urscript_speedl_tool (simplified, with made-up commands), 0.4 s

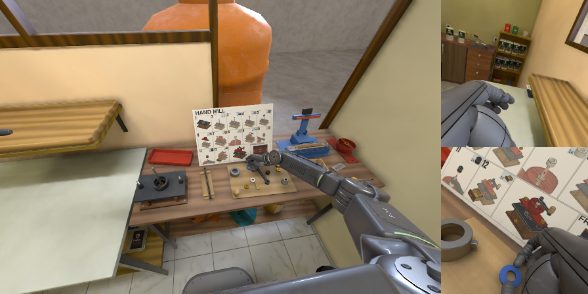R 155 656 478, -31 94 -13, -40 0 92, 12, tips 15 21 91, 15 54 92, 5 37 54, -8 33 50, -18 33 45. L -467 186 198, -37 56 74, 90 0 44, 81, tips 13 10 103, 18 -89 104, 3 -89 105, -11 -90 102, -24 -88 86. Base. Head -9 46. Camera 668, 0 72 70, 100 0 0

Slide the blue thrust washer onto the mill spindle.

right: speedl(in_tool([0.195, 0.023, -0.032, 0.06, 0.01, -0.18]), a=5)
right: rq_move(255)
right: set_thumb([0.000, 0.000, 0.000])
right: set_index([0.000, 0.003, 0.001])
right: set_middle([0.000, 0.000, 0.004])
right: set_ring([0.000, 0.001, -0.002])
right: set_little([-0.001, 0.003, 0.000])
left: speedl(in_tool([0.000, 0.000, 0.000, 0.00, 0.00, 0.00]), a=5)
left: rq_move(0)
left: set_thumb([0.000, 0.000, 0.000])
left: set_index([0.000, 0.000, 0.000])
left: set_middle([0.000, 0.000, 0.000])
left: set_ring([0.000, 0.000, 0.000])
left: set_little([0.000, 0.000, 0.000])
set_base([0.000, 0.000, 0.000])
set_head([0.00, 0.00])
